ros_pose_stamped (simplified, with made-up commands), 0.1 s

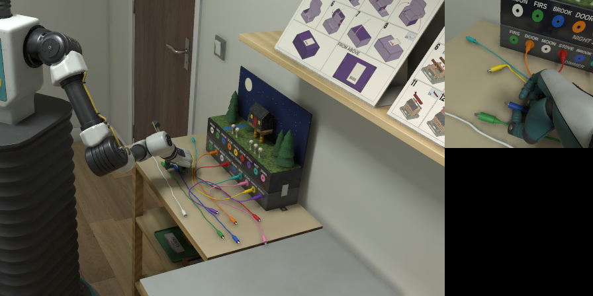R 352 -424 11, 32 31 -90, 70 -72 0, 11, tips 17 28 106, 18 65 108, 6 44 74, -10 40 66, -21 39 59. Base. Camera -1310 -1098 1067, 84 25 -47, 33 -94 8
pose: {position: {x: 0.3524, y: -0.4243, z: 0.0106}, orientation: {x: -0.902, y: -0.366, z: -0.210, w: 0.086}}
gripper: {position: 0.0113}
thumb: {thumb_x: 0.0172, thumb_y: 0.0282, thumb_z: 0.1064}
index: {index_x: 0.0176, index_y: 0.0653, index_z: 0.1079}
middle: {middle_x: 0.0063, middle_y: 0.0436, middle_z: 0.0742}
ring: {ring_x: -0.0097, ring_y: 0.0405, ring_z: 0.0660}
little: {little_x: -0.0209, little_y: 0.0394, little_z: 0.0594}
base: {forward: 0.0000, left: 0.0000, turn_left: 0.000}

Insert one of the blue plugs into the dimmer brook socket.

pose: {position: {x: 0.3550, y: -0.4241, z: -0.0028}, orientation: {x: -0.902, y: -0.366, z: -0.210, w: 0.085}}
gripper: {position: 0.0117}
thumb: {thumb_x: 0.0176, thumb_y: 0.0278, thumb_z: 0.1067}
index: {index_x: 0.0176, index_y: 0.0652, index_z: 0.1078}
middle: {middle_x: 0.0062, middle_y: 0.0438, middle_z: 0.0737}
ring: {ring_x: -0.0098, ring_y: 0.0404, ring_z: 0.0652}
little: {little_x: -0.0206, little_y: 0.0394, little_z: 0.0594}
